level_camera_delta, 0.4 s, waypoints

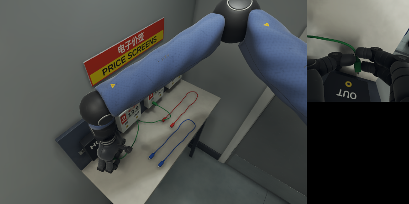R -159 702 304, -2 100 1, -37 0 -93, 4, tips 0 -16 158, 15 5 160, -15 16 161. Camera 1597, 0 75 67, 100 0 0

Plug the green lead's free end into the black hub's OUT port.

R482504509500534501496t500507497i500495497m500492497
